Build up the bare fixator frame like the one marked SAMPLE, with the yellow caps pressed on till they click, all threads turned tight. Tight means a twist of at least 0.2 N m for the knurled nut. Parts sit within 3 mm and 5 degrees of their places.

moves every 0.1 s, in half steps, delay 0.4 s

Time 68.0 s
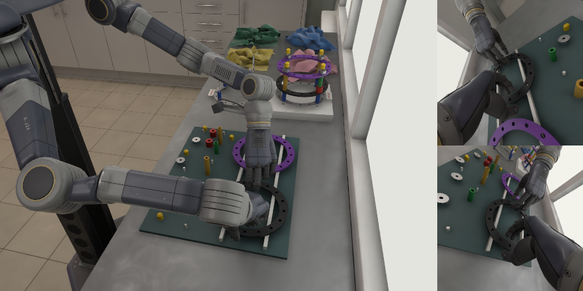C538 R503650366500600500544500590032t515523625i524570625m507570625r490540566l478539560e420599353 L513651405500600500503500600032t515477624i524429625m507430626r490460566l478461559e473601495

R499498503t500505500i500496500m500496500 Lt500496500i500503500m500505500
Rt500506500m500495500 Lt500495500i500504500m500506500
Rt500506500i500496500m500495500 Lt500495500i500504500m500506500
Rt500505500i500495500m500495500 Lt500496500i500504500m500501499
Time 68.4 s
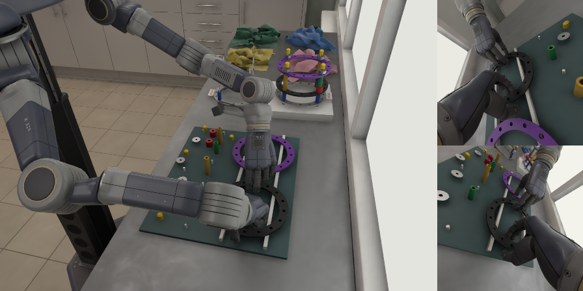C538 R503652366500600500544500590032t515523625i524570625m507570625r490540566l478539560e420600353 L513652405500600500503500600032t515477624i524429625m507430626r490460566l478461559e473602495

Rt500505500m500495500 Lt500496500i500504500
Rt500505500i500495500m500500499 Lt500496500i500504500m500499500
Rt500500499i500495500m500501499 Lt500496500i500504500
Rt500504499i500499500m500496499 Lt500499500i500501500
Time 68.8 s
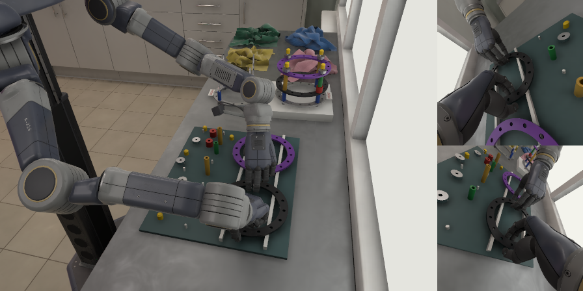C538 R503652366500600500544500590022t515529625i524566625m507566625r490540566l478539560e420600354 L513652405500600500503500600023t515472624i524433625m507435626r490460566l478461559e473602495

Rt501511496i499496498m499493498r500500498l501500498 Lt500494498i499503499m500503499r500500499l501500499
Rt502518494i499493497m499491497r500500497 Lt501487496i499506498m499506498r500500497l501500497
R499496503t502519494i499492497m499491497l501500497 L499496503t501484494i498509497m499508496
R497482503r500500497 L499484503t502485495m499507497r500500497l501500497
